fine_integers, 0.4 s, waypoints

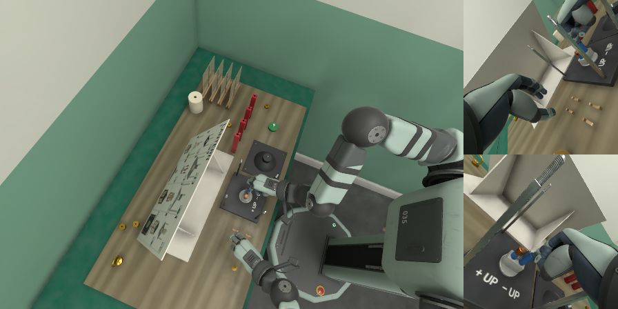R 511 -12 92, 34 2 -94, 94 -9 34, 0, tips 18 37 68, 14 40 105, 5 37 62, -8 34 56. L 485 172 110, 28 -13 -95, -86 41 -31, 30, tips 12 -18 105, 20 -60 106, 6 -60 106, -8 -34 55. Base. Camera 562 222 880, 7 -38 -92, -92 -37 8
51059,-1175,9206,21301,19576,3968,0,1768,3691,6771,1440,4042,10457,474,3692,6208,-848,3417,5593,48530,17221,10979,-15663,24910,-3985,2959,1216,-1782,10497,1971,-6020,10555,582,-5981,10556,-846,-3370,5498,0,0,0

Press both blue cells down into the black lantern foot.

51034,-1176,8037,21335,19780,3819,0,1729,3752,6707,1378,4157,10441,473,3692,6199,-850,3417,5583,48593,17322,10962,-15754,24994,-4025,2960,1232,-1747,10487,1968,-6026,10553,578,-6060,10536,-845,-3370,5508,-28,-29,1
